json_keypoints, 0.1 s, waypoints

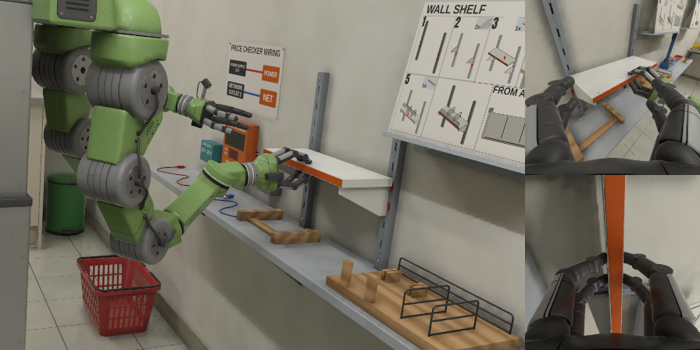R 652 -15 227, 99 -6 11, -11 1 99, 13, tips 18 -12 146, 18 17 146, -18 17 146, -18 -12 146. L 575 199 309, 65 -75 -16, -76 -65 0, 110, tips 18 63 147, 18 -62 147, -18 -63 147, -18 63 147. Base. Camera -355 -1300 523, 55 81 -20, 83 -54 11
{"right": {"points": [532.6, -8.1, 213.4, 653.5, -15.5, 210.4, 649.8, -15.0, 243.2], "thumb": [18.5, -11.6, 145.5], "index": [18.4, 17.4, 146.3], "middle": [-18.4, 17.4, 146.0], "ring": [-18.4, -11.8, 145.6]}, "left": {"points": [497.3, 288.6, 328.2, 525.7, 156.5, 309.3, 623.8, 241.3, 309.0], "thumb": [18.3, 63.2, 146.7], "index": [18.4, -62.5, 146.8], "middle": [-18.4, -62.7, 147.0], "ring": [-18.4, 63.3, 146.9]}, "base": [0.0, 0.0, 0.000]}

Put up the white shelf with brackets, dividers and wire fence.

{"right": {"points": [532.9, -7.8, 213.4, 653.1, -15.1, 217.1, 650.8, -14.8, 237.0], "thumb": [18.5, 13.8, 131.2], "index": [18.4, -26.2, 116.4], "middle": [-18.4, -25.3, 117.1], "ring": [-18.4, 25.6, 123.3]}, "left": {"points": [496.3, 289.3, 328.7, 524.2, 156.9, 309.8, 623.0, 242.1, 309.7], "thumb": [18.3, 63.4, 146.7], "index": [18.4, -62.8, 146.7], "middle": [-18.4, -63.0, 147.0], "ring": [-18.4, 63.5, 146.9]}, "base": [0.2, -0.5, 0.000]}
